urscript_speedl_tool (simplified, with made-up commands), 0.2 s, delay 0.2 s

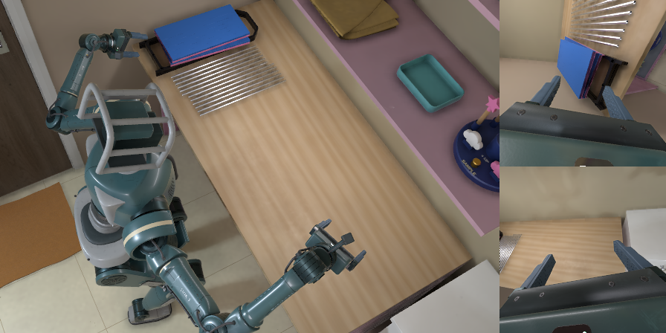R 356 1282 516, 58 57 58, 71 0 -71, 110. L -295 1574 1405, 77 48 42, -42 88 -24, 80. Base. Camera 1728, 7 87 49, 100 -8 0

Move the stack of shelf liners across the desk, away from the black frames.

right: speedl(in_tool([0.000, 0.000, 0.000, 0.00, 0.00, 0.00]), a=5)
right: rq_move(0)
left: speedl(in_tool([-0.047, 0.019, 0.219, -0.04, -0.04, -0.01]), a=5)
left: rq_move(70)
set_base([0.000, 0.000, 0.00])
